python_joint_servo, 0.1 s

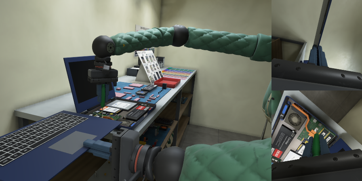R joints 97 -4 -101 69 -79 81 110, 809 292 106, 0 0 -100, 64 77 0, 17. L joints 63 97 -95 122 -57 -40 49, 654 613 89, 100 0 0, 0 0 100, 3. Torso joints 603. Base. Camera 392 999 343, 35 -91 -23, -93 -37 6
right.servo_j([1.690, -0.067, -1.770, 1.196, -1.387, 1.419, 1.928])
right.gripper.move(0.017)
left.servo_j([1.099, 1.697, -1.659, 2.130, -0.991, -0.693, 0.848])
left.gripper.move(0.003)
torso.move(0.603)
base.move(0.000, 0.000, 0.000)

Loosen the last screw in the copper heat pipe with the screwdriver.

right.servo_j([1.672, -0.065, -1.750, 1.196, -1.412, 1.434, 1.434])
right.gripper.move(0.000)
left.servo_j([1.099, 1.696, -1.662, 2.128, -1.005, -0.703, 0.858])
left.gripper.move(0.000)
